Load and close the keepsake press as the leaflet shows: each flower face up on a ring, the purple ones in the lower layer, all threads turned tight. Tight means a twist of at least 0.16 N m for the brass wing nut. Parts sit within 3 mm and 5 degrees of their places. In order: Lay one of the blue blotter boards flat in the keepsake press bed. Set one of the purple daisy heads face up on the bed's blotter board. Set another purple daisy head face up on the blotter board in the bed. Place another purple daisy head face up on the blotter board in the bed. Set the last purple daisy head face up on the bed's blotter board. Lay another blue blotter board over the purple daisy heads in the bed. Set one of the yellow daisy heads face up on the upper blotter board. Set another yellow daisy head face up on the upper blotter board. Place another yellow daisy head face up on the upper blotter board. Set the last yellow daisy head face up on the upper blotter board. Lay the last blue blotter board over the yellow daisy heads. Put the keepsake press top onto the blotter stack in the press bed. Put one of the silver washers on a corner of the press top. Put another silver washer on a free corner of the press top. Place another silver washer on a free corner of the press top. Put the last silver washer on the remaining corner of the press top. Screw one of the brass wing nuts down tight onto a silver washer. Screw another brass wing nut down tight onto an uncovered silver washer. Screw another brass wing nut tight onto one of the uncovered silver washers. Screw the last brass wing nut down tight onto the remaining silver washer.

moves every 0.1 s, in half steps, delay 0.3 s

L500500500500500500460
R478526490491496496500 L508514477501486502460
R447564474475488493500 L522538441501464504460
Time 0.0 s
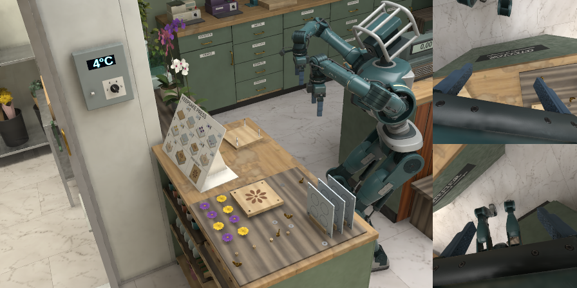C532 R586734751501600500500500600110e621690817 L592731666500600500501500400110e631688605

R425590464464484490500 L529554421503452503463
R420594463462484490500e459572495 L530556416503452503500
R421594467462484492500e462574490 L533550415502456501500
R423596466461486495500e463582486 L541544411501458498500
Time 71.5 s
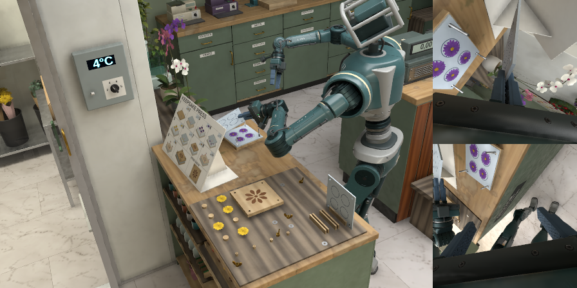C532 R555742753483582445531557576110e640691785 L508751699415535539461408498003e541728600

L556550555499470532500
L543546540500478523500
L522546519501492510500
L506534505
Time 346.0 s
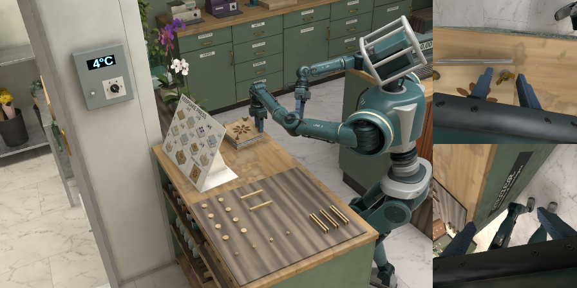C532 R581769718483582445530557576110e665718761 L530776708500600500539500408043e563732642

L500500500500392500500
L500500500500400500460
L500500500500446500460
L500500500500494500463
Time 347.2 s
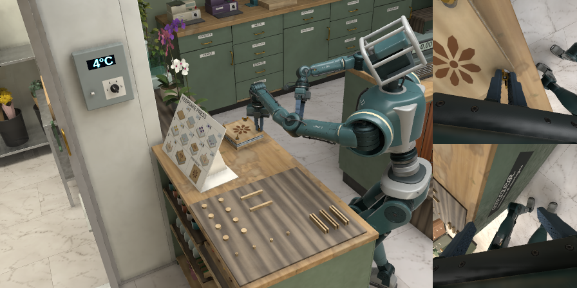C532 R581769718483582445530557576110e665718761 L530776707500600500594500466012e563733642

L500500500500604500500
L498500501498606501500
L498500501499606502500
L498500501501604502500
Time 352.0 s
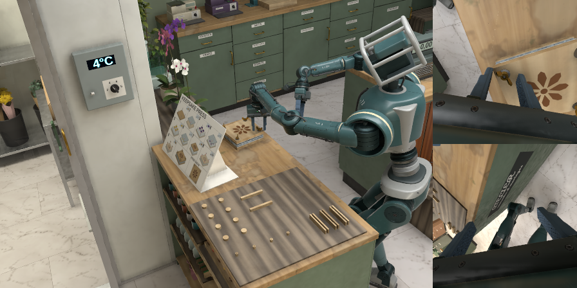C532 R581769718483582445530557576110e665718761 L530776708500600500400500494043e561729640

L500500500500502500460
L500500500500502500460
L500500500500500500467
hold
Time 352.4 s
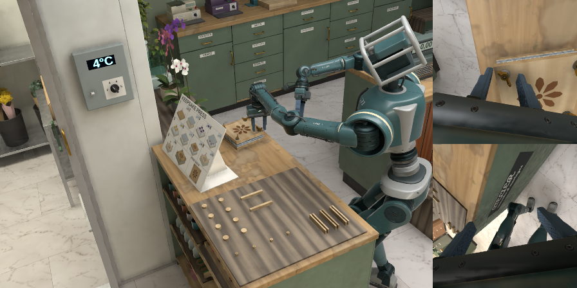C532 R581769718483582445530557576110e665718761 L530776707500600500401500485043e561729640

hold
hold
hold
L500500500500502500500
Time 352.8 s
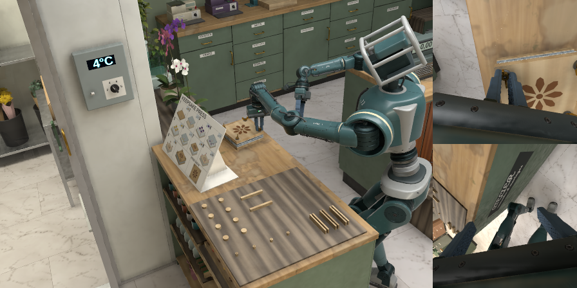C532 R581769718483582445530557576110e665718761 L530776707500600500401500485012e561729640

L500500500500514500500
L500500500500528500500
L500500500500532500500
L500500500500534500500
L498500501500534500500
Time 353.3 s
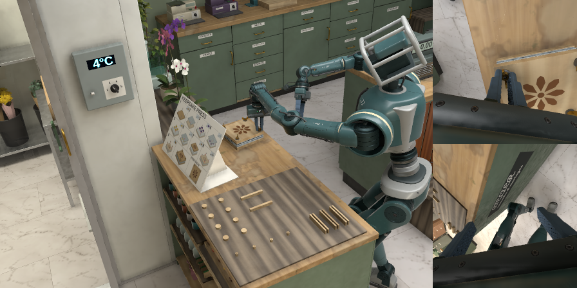C532 R581769718483582445530557576110e665718761 L530776707500600500400500493012e561729640

L498500501500534500500
L500500500501534502500
L500500500501532502500
L500500500500532500500
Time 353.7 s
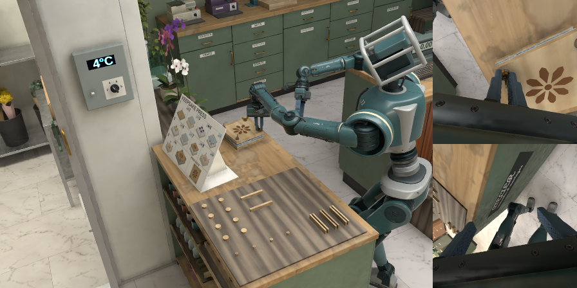C532 R581769718483582445530557576110e665718761 L530776707500600500402500519012e561729640

L498500501500534500500
L498500501500534500500
L500500500500532500500
L500500500500532500500
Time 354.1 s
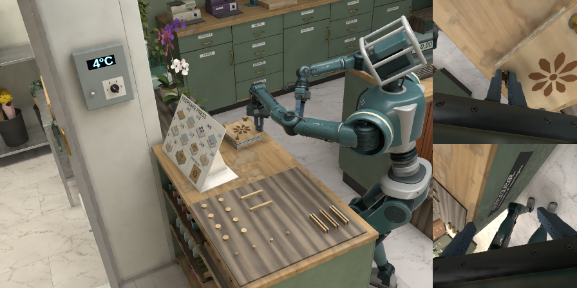C532 R581769718483582445530557576110e665718761 L530776707500600500410500543012e561729639

L500500500500534500500
L498500501500534500500
L498500501500532500500
L498500501501532502500
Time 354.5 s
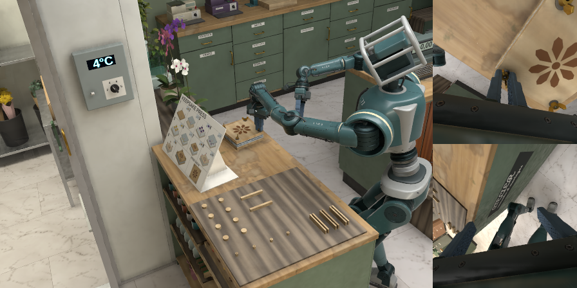C532 R581769718483582445530557576110e665718761 L530776707500600500424500565012e561729640

L500500500501534502500
L500500500500534500500
L500500500500532500500e498492501
L498500501501532502500
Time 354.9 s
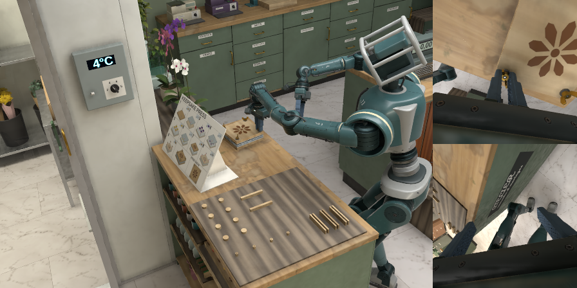C532 R581769718483582445530557576110e665718761 L530776707500600501443500582012e561729639

L498500501500534500500
L498500501500534500500
L500500500501532502500
L500500500501526502500
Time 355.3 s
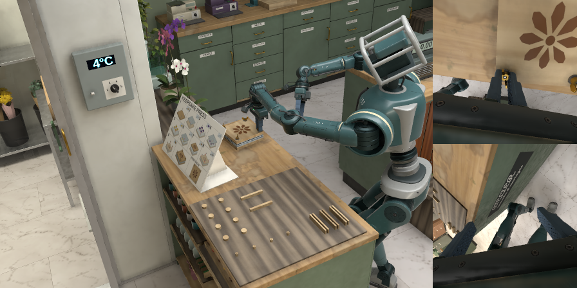C532 R581768718483582445530557576110e665718761 L530776707500600501466500594012e560728639

L500500500500518500500
L500500500500496500500
hold
hold
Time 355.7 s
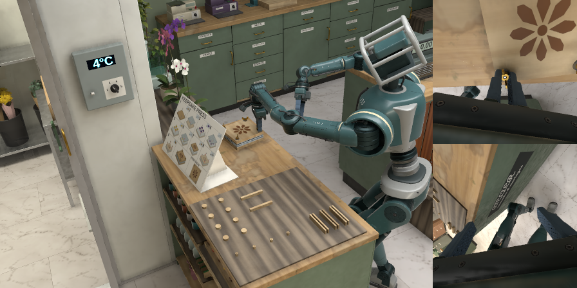C532 R581769718483582445530557576110e665718761 L530776707500600501486499599012e560728639

hold
hold
L500500500500498500521
hold
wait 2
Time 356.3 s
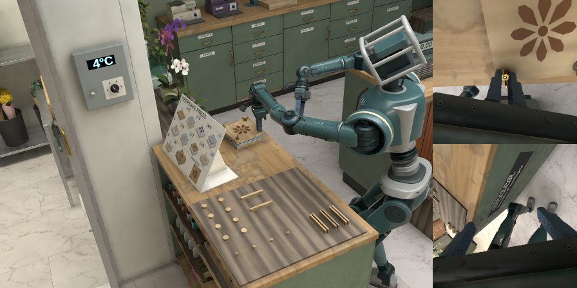C532 R581769718483582445530557576110e665718761 L530776707500600501483499599012e560728639

hold
hold
hold
hold
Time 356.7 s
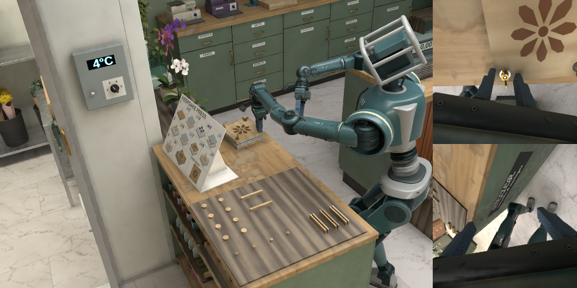C532 R581769718483582445530557576110e665718761 L530776707500600501482499598033e560728639

L500474500
L503446497500500500527
L514440485
L525448470
L532452459
L535452456e469488451
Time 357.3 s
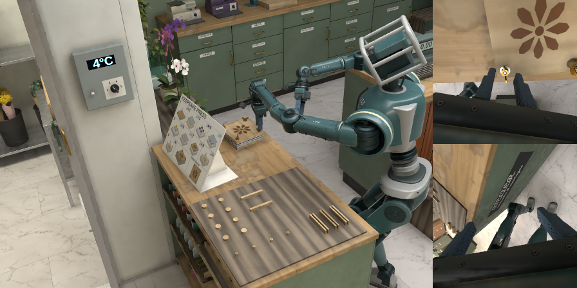C532 R581769718483582445530557576110e665718761 L531771707500600501482499598038e560725639

L539452455e470472448
Re500502500 L536456458e476464453
Re500500500 L521474473e488476472
L508492491
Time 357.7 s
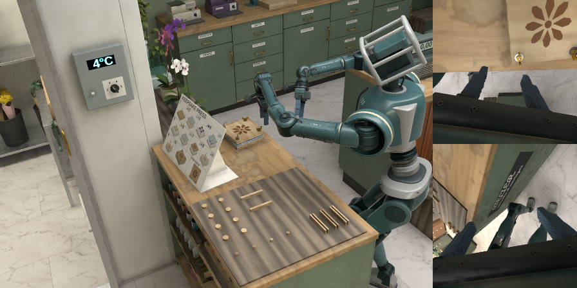C532 R581769718483582445530557576110e665718761 L537759699499600501482499598060e553724629

hold
L501500502499500498500
hold
hold
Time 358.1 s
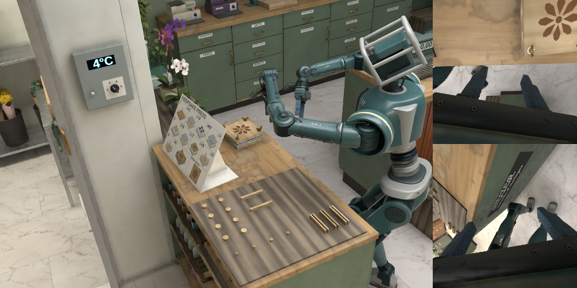C532 R581769718483582445530557576110e665718761 L542753693499600501482499598060e550719622

hold
hold
hold
hold
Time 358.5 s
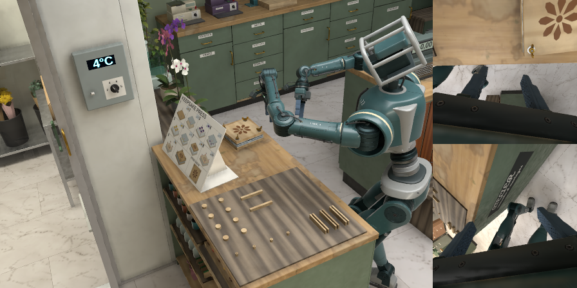C532 R581769718483582445530557576110e665718761 L542753694500600501482499598060e550719622

hold
hold
hold
hold
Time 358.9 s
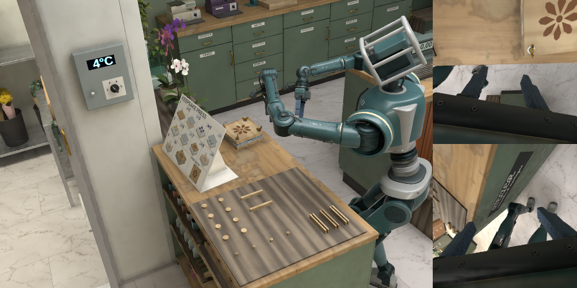C532 R581769718483582445530557576110e665718761 L542753694500600501482499598060e550719622

hold
hold
hold
hold
